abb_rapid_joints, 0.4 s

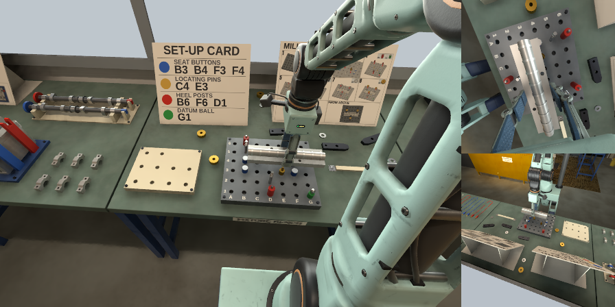R joints 7 11 8 121 -2 48 -86, 416 0 127, 1 0 -100, 100 -2 1, 57. Torso joints 294. Base. Camera -4 140 625, 63 4 -77, 6 -100 0
MoveAbsJ [7.0,10.9,7.7,121.2,-2.3,47.7,-86.5], vmax, fine, tool0;
g_MoveTo 57.2;
Set_torso [294.3];
Set_base [0.0,0.0,0.0];

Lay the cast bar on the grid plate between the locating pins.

MoveAbsJ [3.0,15.5,9.3,120.1,-3.6,44.3,-80.9], vmax, fine, tool0;
g_MoveTo 46.4;
Set_base [0.0,-0.1,0.0];
